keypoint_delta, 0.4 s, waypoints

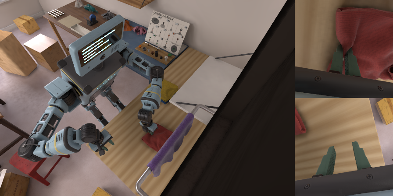R -254 911 318, 24 97 3, -73 20 -66, 36. L -14 1057 459, 16 98 -12, 78 -20 -59, 7. Base. Camera 1854, -3 81 58, 100 4 0

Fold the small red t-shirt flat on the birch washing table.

R501500499 L500450499504499499496501505 B500500500
